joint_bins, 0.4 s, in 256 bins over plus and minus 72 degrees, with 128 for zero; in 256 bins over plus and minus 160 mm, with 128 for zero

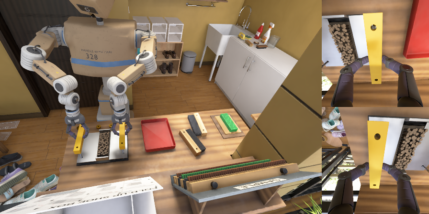R joints 94 2 -115 67 -63 2 64, 499 -109 924, 20 2 -98, -5 100 1, 24, tips 0 -20 146, 0 20 146. L joints 91 0 -109 58 -71 5 62, 488 116 924, 11 0 -99, -5 100 0, 24, tips 0 20 146, 0 -20 146. Torso joints 569. Base. Camera 1092 204 1689, -72 14 -68, 12 99 8

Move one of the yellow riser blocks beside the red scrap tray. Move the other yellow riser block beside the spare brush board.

134 129 131 131 123 131 129 19 128 128 128 128 128 128 137 129 125 134 127 136 133 19 128 128 128 128 128 128 129 128 128 128
